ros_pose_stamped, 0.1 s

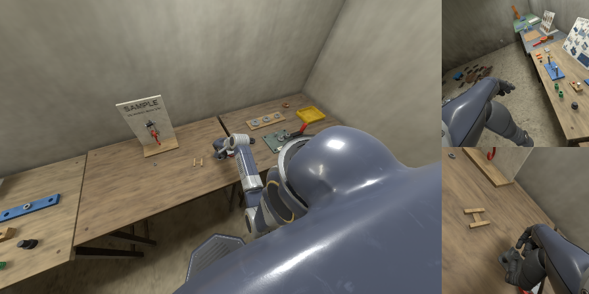R 472 -316 862, 0 0 -100, 100 4 0, 14, tips 17 26 106, 17 67 108, 7 43 74, -10 41 66, -21 39 59. L 341 480 1251, 25 8 -97, -3 -100 -9, 96, tips 15 12 123, 21 -106 124, 4 -106 125, -13 -107 122, -28 -104 102. Base. Head -36 53. Camera 92 -43 1544, 49 -36 -80, -59 -81 0
right_pose: {position: {x: 0.4724, y: -0.3165, z: 0.8624}, orientation: {x: -0.694, y: -0.720, z: 0.000, w: 0.001}}
right_gripper: {position: 0.0140}
right_thumb: {thumb_x: 0.0173, thumb_y: 0.0264, thumb_z: 0.1064}
right_index: {index_x: 0.0172, index_y: 0.0675, index_z: 0.1082}
right_middle: {middle_x: 0.0065, middle_y: 0.0432, middle_z: 0.0745}
right_ring: {ring_x: -0.0101, ring_y: 0.0406, ring_z: 0.0656}
right_little: {little_x: -0.0211, little_y: 0.0392, little_z: 0.0593}
left_pose: {position: {x: 0.3415, y: 0.4796, z: 1.2509}, orientation: {x: -0.991, y: 0.018, z: -0.125, w: 0.042}}
left_gripper: {position: 0.0960}
left_thumb: {thumb_x: 0.0150, thumb_y: 0.0120, thumb_z: 0.1231}
left_index: {index_x: 0.0211, index_y: -0.1057, index_z: 0.1242}
left_middle: {middle_x: 0.0040, middle_y: -0.1062, middle_z: 0.1253}
left_ring: {ring_x: -0.0125, ring_y: -0.1069, ring_z: 0.1215}
left_little: {little_x: -0.0281, little_y: -0.1044, little_z: 0.1022}
base: {forward: 0.0000, left: 0.0000, turn_left: 0.000}
head: {pan: -0.635, tilt: 0.920}

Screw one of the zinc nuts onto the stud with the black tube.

right_pose: {position: {x: 0.4743, y: -0.3165, z: 0.8622}, orientation: {x: -0.522, y: -0.853, z: -0.001, w: 0.001}}
right_gripper: {position: 0.0145}
right_thumb: {thumb_x: 0.0171, thumb_y: 0.0267, thumb_z: 0.1064}
right_index: {index_x: 0.0172, index_y: 0.0678, index_z: 0.1081}
right_middle: {middle_x: 0.0065, middle_y: 0.0432, middle_z: 0.0742}
right_ring: {ring_x: -0.0102, ring_y: 0.0407, ring_z: 0.0655}
right_little: {little_x: -0.0210, little_y: 0.0392, little_z: 0.0589}
left_pose: {position: {x: 0.3413, y: 0.4798, z: 1.2508}, orientation: {x: -0.991, y: 0.018, z: -0.125, w: 0.042}}
base: {forward: 0.0001, left: 0.0000, turn_left: 0.000}
